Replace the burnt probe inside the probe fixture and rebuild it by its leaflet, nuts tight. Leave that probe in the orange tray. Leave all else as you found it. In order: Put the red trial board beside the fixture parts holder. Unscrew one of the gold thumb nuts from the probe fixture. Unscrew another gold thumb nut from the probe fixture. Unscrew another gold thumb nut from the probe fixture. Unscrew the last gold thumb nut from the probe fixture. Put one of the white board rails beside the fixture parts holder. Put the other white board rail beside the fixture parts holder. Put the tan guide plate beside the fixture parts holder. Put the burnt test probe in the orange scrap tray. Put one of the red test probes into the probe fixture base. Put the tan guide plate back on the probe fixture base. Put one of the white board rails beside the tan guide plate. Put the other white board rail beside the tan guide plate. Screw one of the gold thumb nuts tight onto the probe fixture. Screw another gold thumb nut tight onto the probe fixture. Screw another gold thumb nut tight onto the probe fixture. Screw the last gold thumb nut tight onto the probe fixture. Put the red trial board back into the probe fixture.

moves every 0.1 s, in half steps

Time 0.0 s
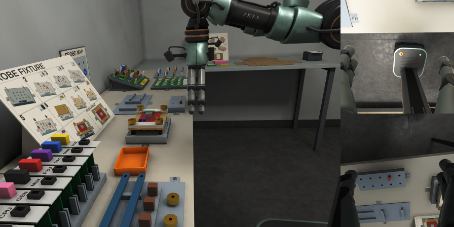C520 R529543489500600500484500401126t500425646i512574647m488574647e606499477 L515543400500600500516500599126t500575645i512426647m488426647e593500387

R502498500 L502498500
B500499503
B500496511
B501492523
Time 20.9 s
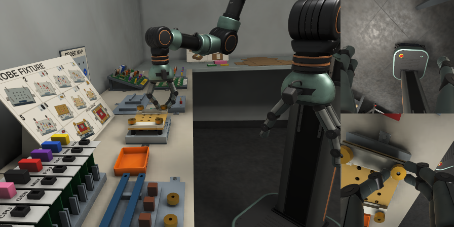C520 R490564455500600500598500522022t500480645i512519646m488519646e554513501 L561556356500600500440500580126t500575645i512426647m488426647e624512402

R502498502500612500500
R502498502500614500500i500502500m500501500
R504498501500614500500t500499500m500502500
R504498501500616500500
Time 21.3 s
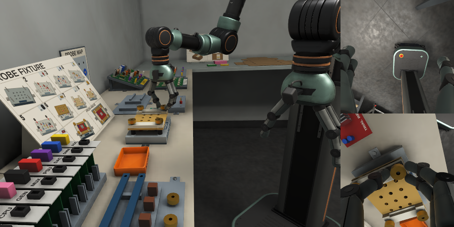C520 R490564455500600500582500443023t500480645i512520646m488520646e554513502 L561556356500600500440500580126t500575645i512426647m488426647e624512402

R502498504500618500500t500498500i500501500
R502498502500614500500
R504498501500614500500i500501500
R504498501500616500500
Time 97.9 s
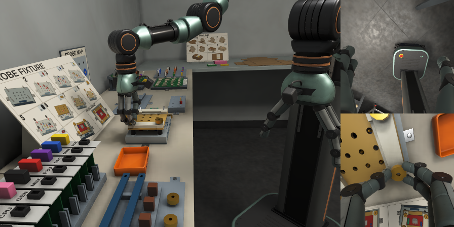C520 R466564424500600500480500402014t500484645i512515646m488515646e530491469 L561556356500600500440500580126t500575645i512426647m488426647e624512402

R500496500498384500500t500520490i500484493m500485494
R500496500498384500500t500518492i500486495m500487495
R500496500500386500500t500519491i500485494
R502496500500384502500t500521490i500483493m500484493
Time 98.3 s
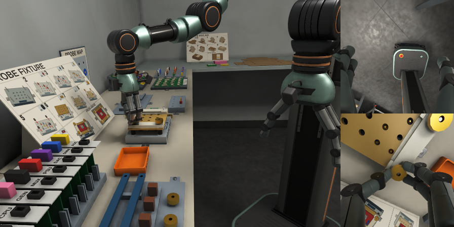C520 R465564424501600500561500421014t500484644i512515646m488515646e530490469 L561556356500600500440500580126t500575645i512426647m488426647e624512402

R502496498500384502500t500517492i500486494m500487495
R502496498500384500500t500520491i500484494m500485494
R502496498500384500500t500519491i500485494
R504496499500382500500t500521490i500483493m500484493
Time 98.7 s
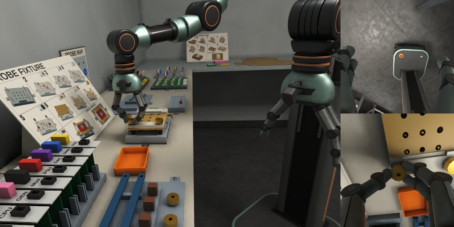C520 R465564424500600500598500482014t500484644i512515646m488515646e529490469 L561556356500600500440500580126t500575645i512426647m488426647e624512402

R504496499500384500500t500523488i500481492m500482492
R504496499500420500500i500482492
R504496499498464500500t500517493i500486495m500487495
Rt500516493i500487495m500488495
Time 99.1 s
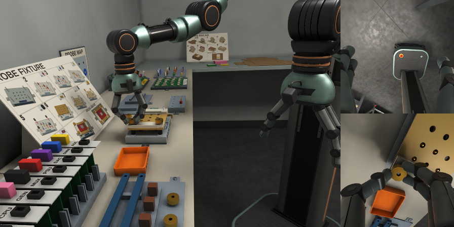C520 R465564424501600500592500540014t500484644i512515646m488515646e529490468 L561556356500600500440500580126t500575645i512426647m488426647e624512402

Rt500518492i500485494m500486494
Rt500518492m500486495
Rt500508497i500493498m500494498
Rt500499500i500501500m500501500
Rt500498500i500502500m500502500
R504496501500502502500t500497500i500503500m500503500
R504496501500508502500t500497500i500503500m500503500
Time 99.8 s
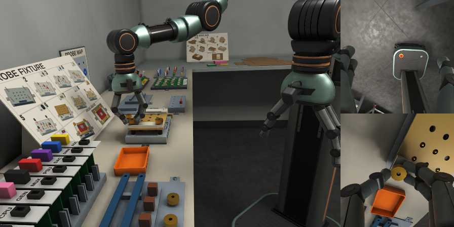C520 R465564424500600500592500539019t500481645i512518647m488518646e530490469 L561556356500600500440500580126t500575645i512426647m488426647e624512402

R502498502500518500500
R502498502500548500500
R502496504500586500500i500502500m500501500
R502498504500608500500m500501500
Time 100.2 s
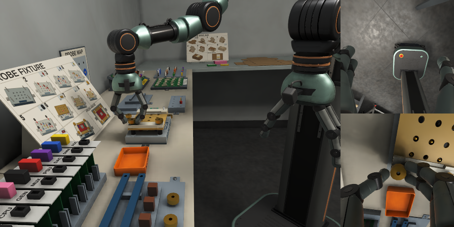C520 R465564424500600500600500505024t500479645i512520647m488520646e530490469 L561556355500600500440500580126t500575645i512426647m488426647e624512402

R502498504500616500500t500499500m500501500
R502496504500614500500m500501500
R504496503500616500500m500501500
R504496501500616500500t500499501
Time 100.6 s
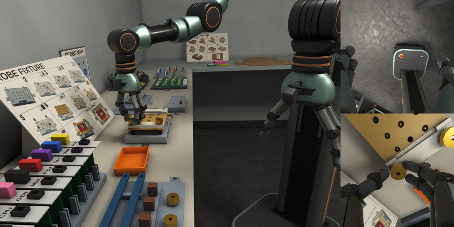C520 R465564424500600500570500429026t500478645i512521647m488521646e530491469 L561556355500600500440500580126t500575645i512426647m488426647e624512402

R504498501500618498500
R504498501500614500500
R504498501500614500500
R506498501500614500500
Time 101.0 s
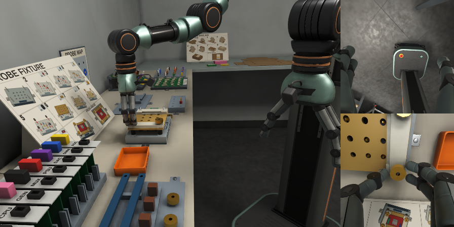C520 R466564424500600500492500400027t500478646i512521647m488521646e530491469 L561556356500600500440500580126t500575645i512426647m488426647e624512402

R504496501500616500500
R504496501500616500500
R504498499500614500500
R504498499500616500500
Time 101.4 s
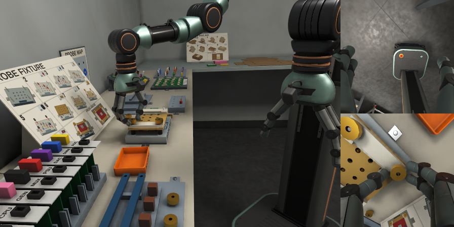C520 R466564424500600500420500440027t500478646i512521647m488521646e530491469 L561556356500600500440500580126t500575645i512426647m488426647e624512402

R502496500500616500500
R502496500500616500500
R502498500500614500500
R502498500500614500500
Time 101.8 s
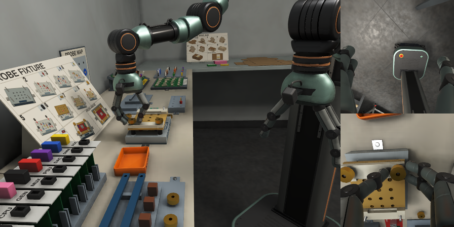C520 R466564424500600500400500510027t500478646i512521647m488521646e530490469 L561556356500600500440500580126t500575645i512426647m488426647e624512402

R502496500500616500500
R502496500500616500500
R502498502500616500500
R502498502500614500500
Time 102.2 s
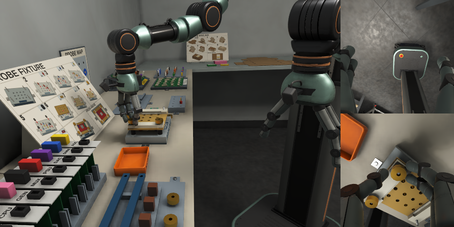C520 R466564423501600500451501587027t500478646i512521647m488521646e530490469 L561556356500600500440500580126t500575645i512426647m488426647e624512402

R502498502500614500500
R500496502502616500500
R500496502502614500500
R500496502500616500500
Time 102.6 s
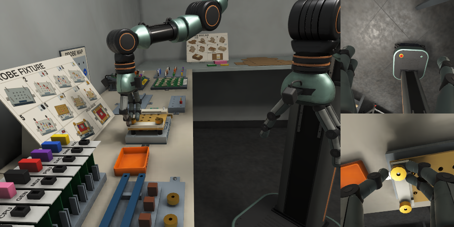C520 R465564424501600500533500594027t500478646i512521647m488521646e529489468 L561556356500600500440500580126t500575645i512426647m488426647e624512402

R502498502500592500500
R502498502500548500500
R504498501
hold
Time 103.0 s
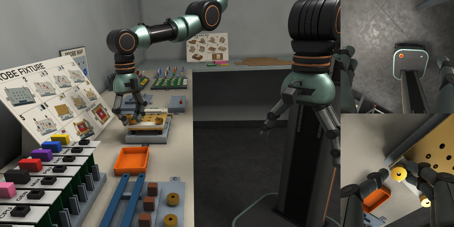C520 R465564424501600500569500573027t500478646i512521647m488521646e529490468 L561556356500600500440500580126t500575645i512426647m488426647e624512402

hold
hold
Rt500504500i500496500m500497500
Rt500506500i500494500m500496500
Rm500496500
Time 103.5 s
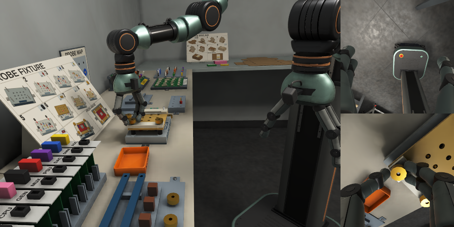C520 R465564424501600500569500573020t500481646i512518647m488519646e530490468 L561556356500600500440500580126t500575645i512426647m488426647e624512402

R502496502500498502500t500502499i500499499m500499500
R502496502500490502500t500510496i500493497m500493498
R504498501500474500500t500518491i500487494m500487495
R504496499500440500500t500522490i500484494m500484494
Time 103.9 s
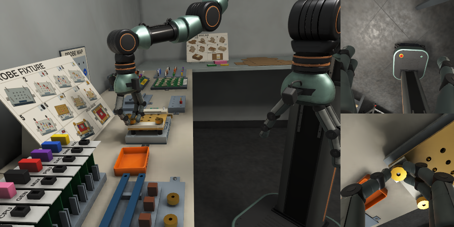C520 R465564424500600500558500582016t500483645i512516646m488517646e530490469 L561556355500600500440500580126t500575645i512426647m488426647e624512402

R504496499500406500500t500522489i500484493m500484493
R506494501500388500500t500523489i500483494m500482493
R506494501500386500500t500522489
R504496501500384500500
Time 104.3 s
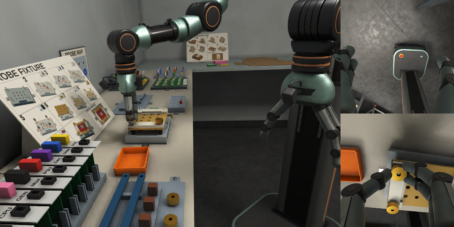C520 R465564423500600500491500600015t500484645i512515646m488517646e530490468 L561556355500600500440500580126t500575645i512426647m488426647e624512402

R504496503498386500500i500485493m500483493
R504494503498384500500t500521490i500485494m500484493
R504496503500384500500
R502496504500386500500
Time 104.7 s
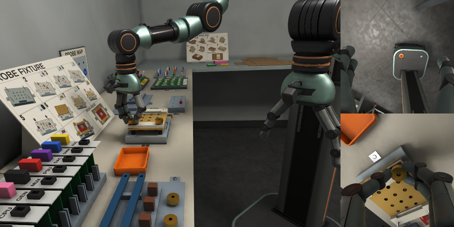C520 R466564424500600500413500550015t500484645i512515646m488517646e530490469 L561556355500600500440500580126t500575645i512426647m488426647e624512402

R502494504498384500500
R502494504498386500500
R502496504500386502500
R501496504500386502500
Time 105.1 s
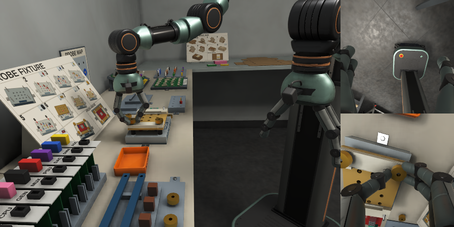C520 R466564424500600500405500468015t500484645i512515646m488517646e531491469 L561556356500600500440500580126t500575645i512426647m488426647e624512402

R500494502500386500500
R500494502500384500500
R500496502500384500500
R500496502500384500500
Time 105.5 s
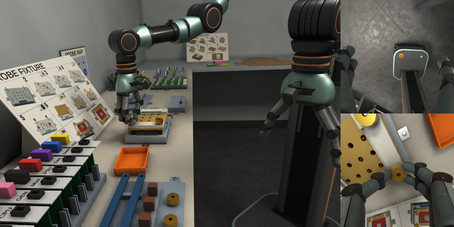C520 R466564424500600500461500408015t500484645i512515646m488517646e531491469 L561556356500600500440500580126t500575645i512426647m488426647e624512402

R500494500500386500500
R500494500500384500500
R500496500500386500500
R500496500498384500500
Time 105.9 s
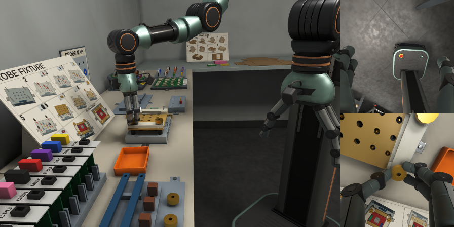C520 R465564425500600500543500410015t500484645i512515646m488517646e530490469 L561556356500600500440500580126t500575645i512426647m488426647e624512402

R502494500498384500500
R502494498500384502500
R502496498500386502500
R502494498500386500500
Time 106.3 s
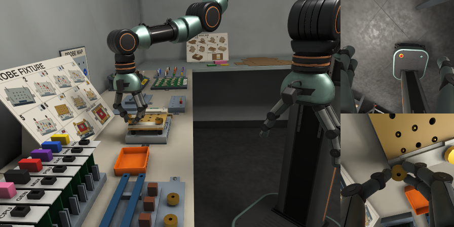C520 R465564424500600500596500472015t500484645i512515646m488517646e530490469 L561556356500600500440500580126t500575645i512426647m488426647e624512402

R504494498500386500500
R504496498500386500500
R504496499500416500500
R504496499498464500500
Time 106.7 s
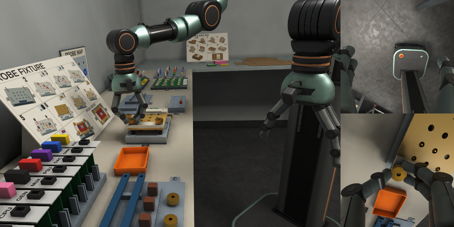C520 R465564424501600500592499539015t500484645i512515646m488517646e529489468 L561556356500600500440500580126t500575645i512426647m488426647e624512402

hold
hold
Rt500518492i500487495m500485494
Rt500508497i500494498m500493498
R504496501500502502500t500499500i500501500m500501500
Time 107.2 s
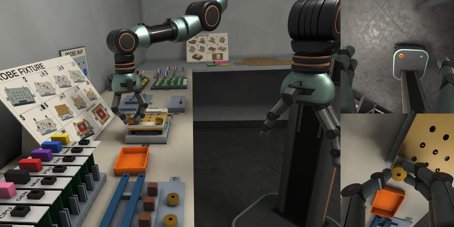C520 R465564424500600500592500540016t500483645i512516646m488517646e529490469 L561556356500600500440500580126t500575645i512426647m488426647e624512402

R504496501500504502500t500498500i500502500m500502500
R504496501500510500500t500497500i500503500m500503500
R502496502500524500500
R502496502500560500500
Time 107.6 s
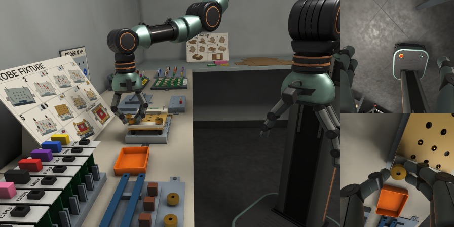C520 R465564424500600500595500531022t500480645i512518646m488520646e530490469 L561556356500600500440500580126t500575645i512426647m488426647e624512402

R502498504500596500500m500499500
R502498504500614500500m500499500
R502498504500614500500
R504498503500614500500
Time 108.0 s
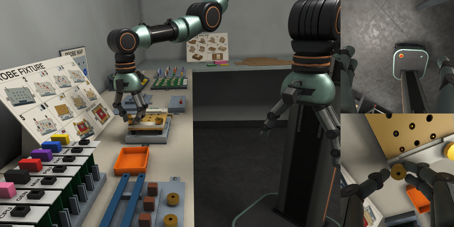C520 R465564424500600500586500448022t500480645i512519646m488519646e530490469 L561556356500600500440500580126t500575645i512426647m488426647e624512402

R504498503500616498500t500499500i500501500m500501500
R504496501500616498500t500498500i500502500
R504496501500614500500m500502500
R504498501500614500500
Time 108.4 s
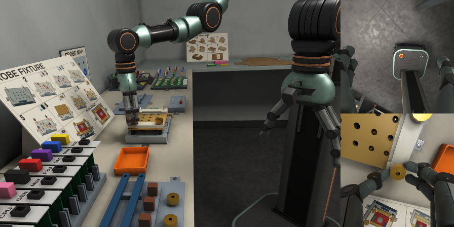C520 R465564424500600500518500402025t500478645i512521646m488521646e530491469 L561556356500600500440500580126t500575645i512426647m488426647e624512402

R504498501500614500500
R504496501500616500500
R504496501500616500500
R504498499500616500500t500499500
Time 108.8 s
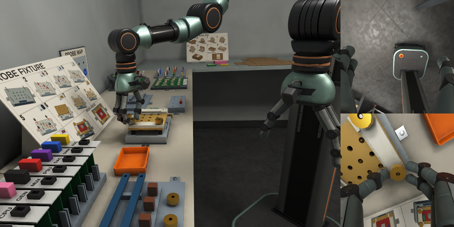C520 R466564424500600500438500422026t500478645i512521646m488521646e530491469 L561556356500600500440500580126t500575645i512426647m488426647e624512402

R504498499500614500500
R504496499500616500500
R504496499500616500500
R504498499500616500500
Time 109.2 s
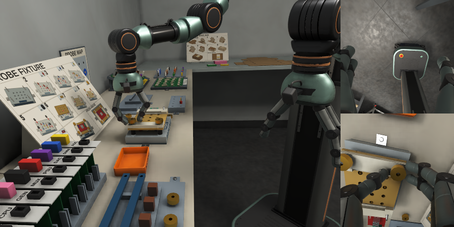C520 R466564424500600500400500495027t500477645i512521646m488521646e531491469 L561556356500600500440500580126t500575645i512426647m488426647e624512402

R502498500500616500500
R502496500500616500500
R502496500500616500500
R502498500500616500500
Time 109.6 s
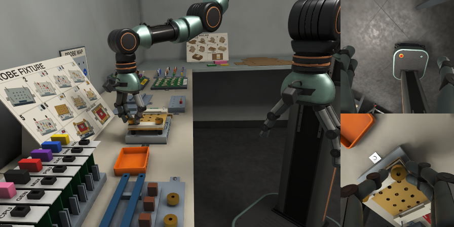C520 R466564424500600500430500571027t500477645i512521646m488521646e530491469 L561556356500600500440500580126t500575645i512426647m488426647e624512402

R500498502500614500500
R500496502500618500500
R500496502500618500500
R502498502500616500500
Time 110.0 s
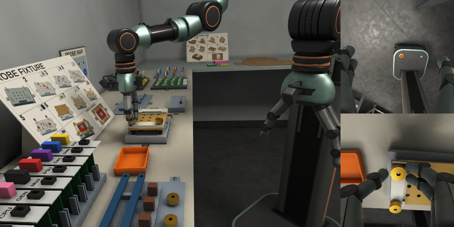C520 R465564424500600500508500600027t500477645i512521646m488521646e530490468 L561556356500600500440500580126t500575645i512426647m488426647e624512402

R502498502500614500500
R502498502500614500500
R502496502500582500500
R502496502500534500500
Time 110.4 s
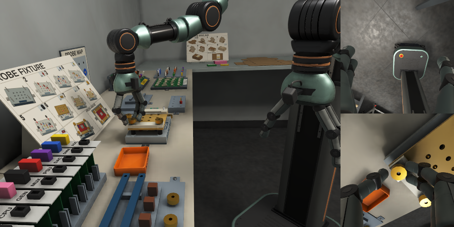C520 R465564423500600500568500573027t500477645i512521646m488521646e530490469 L561556356500600500440500580126t500575645i512426647m488426647e624512402

hold
R502498502
Rt500501500i500499500m500499500
Rt500504500i500496500m500496500
hold
Rt500504500i500496500
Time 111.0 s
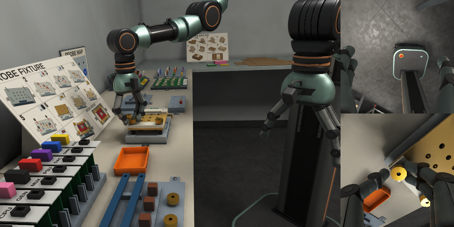C520 R465564424500600500569500573022t500480645i512519646m488519646e530490469 L561556356500600500440500580126t500575645i512426647m488426647e624512402

Rt500499500i500500501m500501500
R502498502500492500500t500506498i500495499m500496499
R504498501500482500500t500513495i500490496m500490497
R504496499500450500500t500514495i500489496
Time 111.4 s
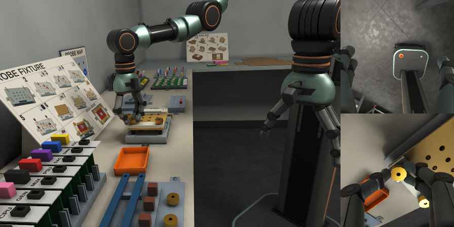C520 R465564424500600500564500577017t500483644i512517646m488517646e530490469 L561556356500600500440500580126t500575645i512426647m488426647e624512402

R504496499500414500500t500510496i500492497m500492497
R504496501500392502500t500513494i500490496m500490496
R506496501500386502500t500514494i500489496m500489496
R504496501500384500500t500516493i500487495m500487495
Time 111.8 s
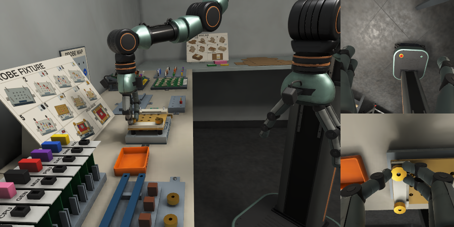C520 R465564423500600500498500600015t500484644i512516646m488516645e530490468 L561556355500600500440500580126t500575645i512426647m488426647e624512402

R504496501500384500500t500517493
R504496503498384500500t500519491i500485494m500485494
R504496503498384500500t500520491m500484494
R502496504500386500500t500522489i500483493m500482493
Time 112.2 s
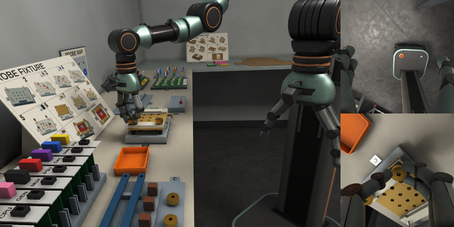C520 R466564424500600500424500565014t500484644i512515645m488516645e530491469 L561556356500600500440500580126t500575645i512426647m488426647e624512402

R502496504500382500500
R502496504500384500500
R502496504500384500500t500523489
R501496504500386500500
